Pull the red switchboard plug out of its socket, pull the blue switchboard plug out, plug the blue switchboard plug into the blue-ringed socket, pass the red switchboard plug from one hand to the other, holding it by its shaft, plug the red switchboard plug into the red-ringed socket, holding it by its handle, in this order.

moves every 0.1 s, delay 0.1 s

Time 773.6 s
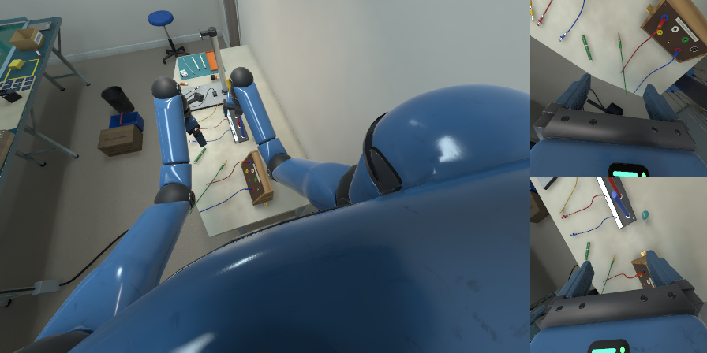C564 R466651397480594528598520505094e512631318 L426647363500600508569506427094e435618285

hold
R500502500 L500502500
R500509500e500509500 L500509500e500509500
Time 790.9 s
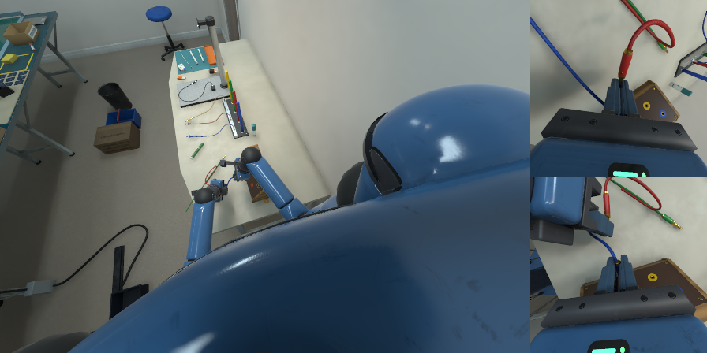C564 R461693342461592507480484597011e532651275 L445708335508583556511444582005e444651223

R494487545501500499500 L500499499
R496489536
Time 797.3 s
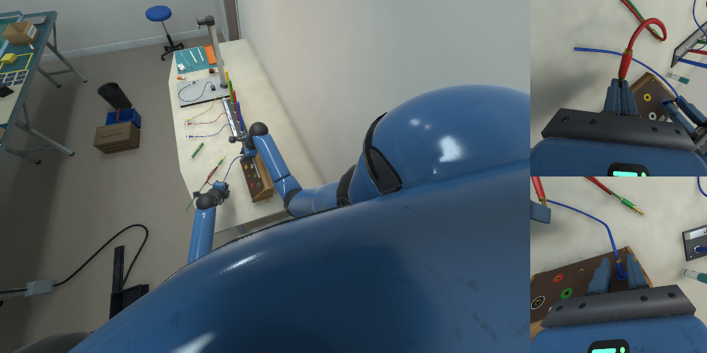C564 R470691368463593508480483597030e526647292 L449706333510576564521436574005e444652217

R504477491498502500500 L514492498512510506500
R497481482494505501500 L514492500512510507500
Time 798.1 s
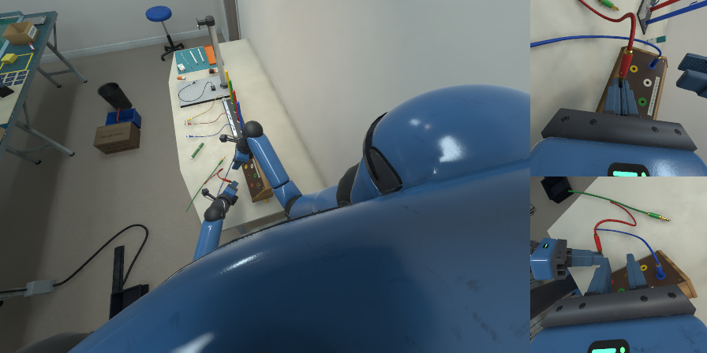C564 R462678346460591493499507600030e526649287 L461699335519555582555425537005e444651208

R490498483493504501500 L507495505505506504500
R495499491 L503497502
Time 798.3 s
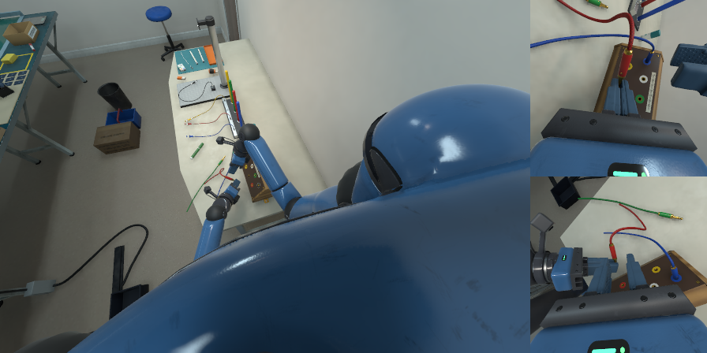C564 R459677341459590489503514599030e526649285 L464697336521552583560427531005e444651209

L501499500
L500500499500500501500
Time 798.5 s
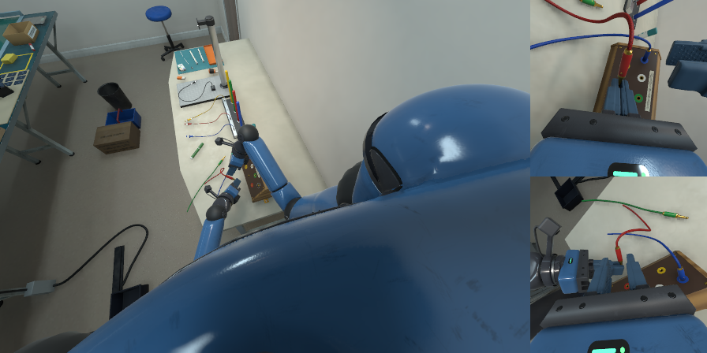C564 R458677340459590488504515599030e526649285 L464697336522551583561427529005e444651209

hold
L500500500
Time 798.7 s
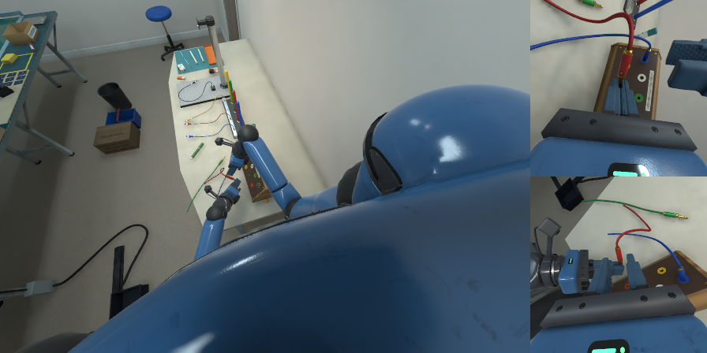C564 R458677340459590487504515599030e526649285 L464697336521551583562427529005e444651209

R499501500
R495508499
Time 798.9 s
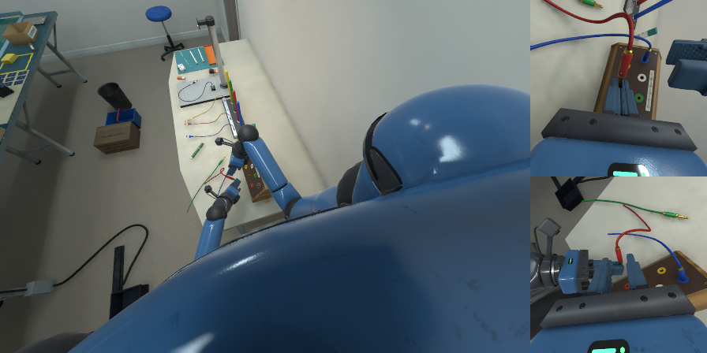C564 R458677340459590487504515599030e526649285 L464697336521551583562427529005e444651209

R492516497
R491518496499499501500
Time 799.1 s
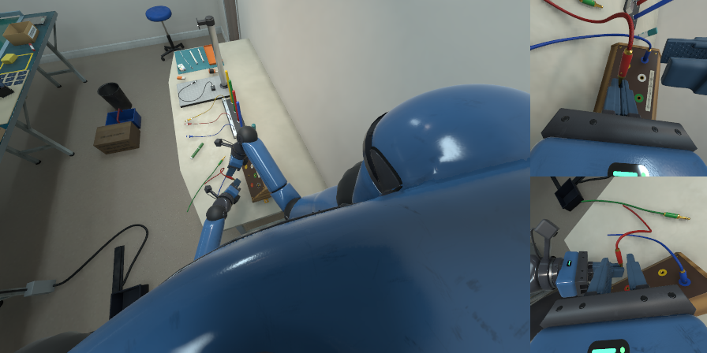C564 R457679339458590487504515599030e526649285 L464697336521551583562427529005e444651209

R491517497
R493514498
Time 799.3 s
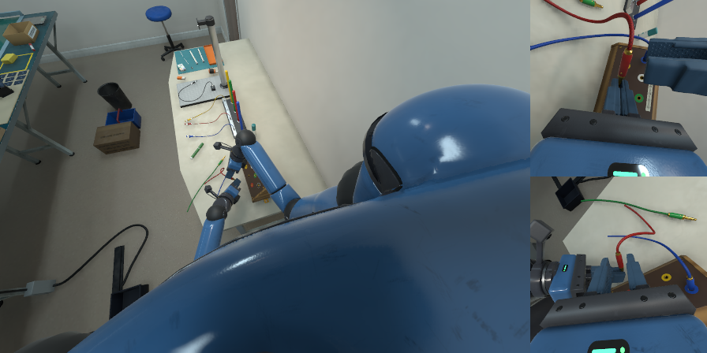C564 R455684339458590486503516599030e526649284 L464697336521551583562427529005e444651209

R495511498
R495510498
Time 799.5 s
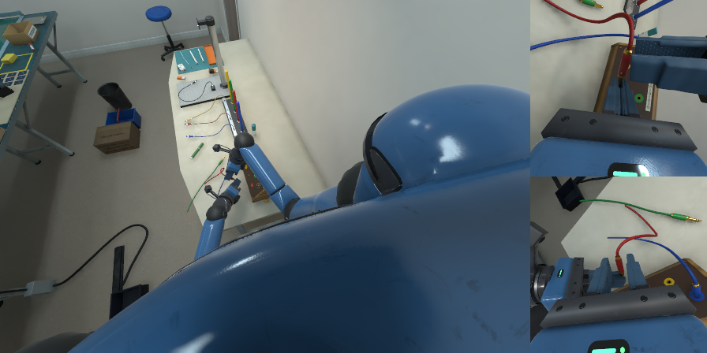C564 R453687338458590486503516599030e526649284 L464697336521551583562427529005e444651209

R495510498
hold
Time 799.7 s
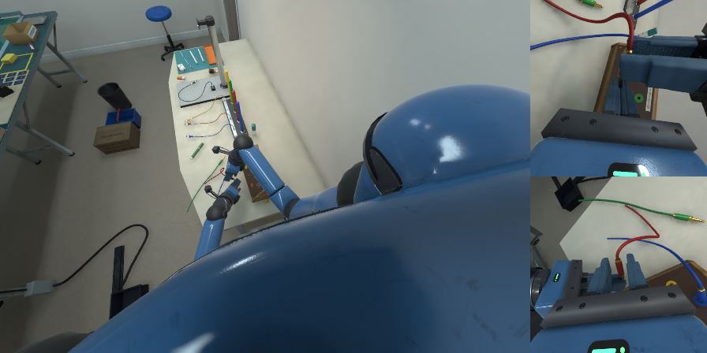C564 R452689338458590486503516599030e525649284 L464697336521551583562427529005e444651209

hold
hold
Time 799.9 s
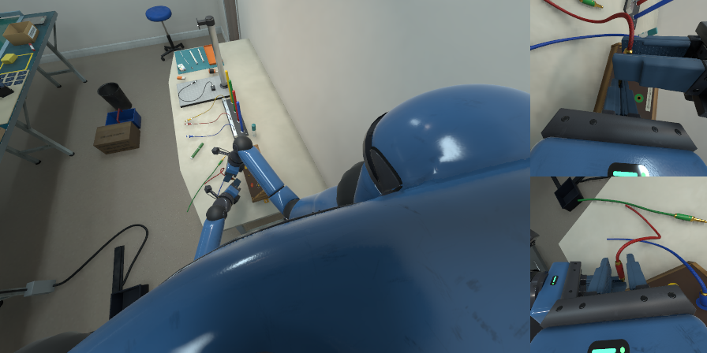C564 R452690338458590486503516599030e525649284 L464697336521551583562427529005e444651209

hold
R500500500500500500470
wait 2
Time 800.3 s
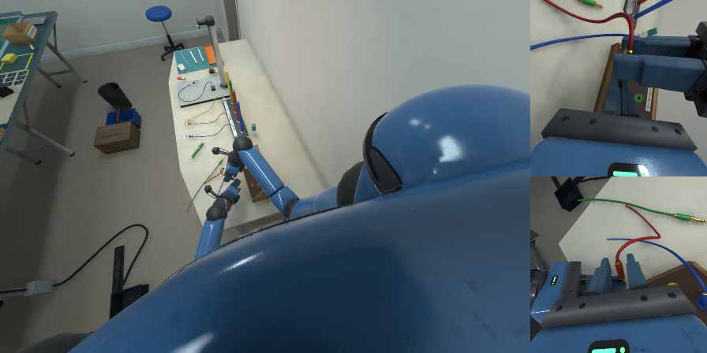C564 R452690338458590486503516599030e525649284 L464697336521551583562427529005e444651209

hold
hold
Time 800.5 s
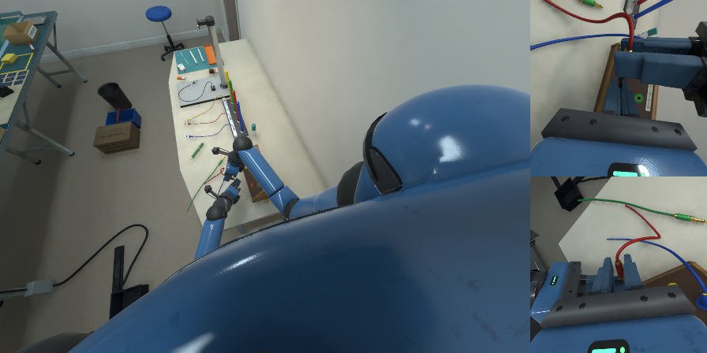C564 R452690338458590486503516599014e525649284 L464697336521551583562427529005e444651209

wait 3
L501500500500500500521
hold
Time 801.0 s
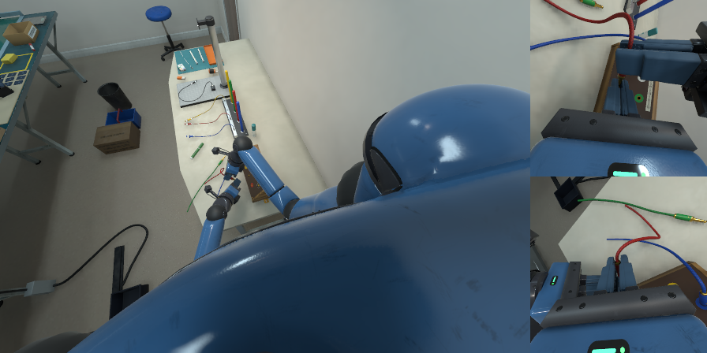C564 R451690338458590486503516599011e525649284 L464697336521551583562427529005e444651209

L500499500
hold
